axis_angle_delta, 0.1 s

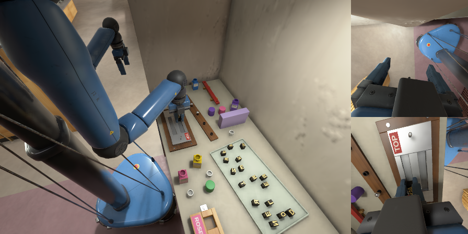R 365 -119 49, 0 0 -100, -94 35 0, 17. L 300 329 143, 1 1 -100, -56 -83 -1, 94. Base. Camera 91 -536 629, 34 57 -75, 82 -57 -6

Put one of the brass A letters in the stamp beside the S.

right position: 0.1 0.2 -0.4; gripper: 0.0
left position: 0.0 0.0 0.0
base: 0.0 0.0 0.0
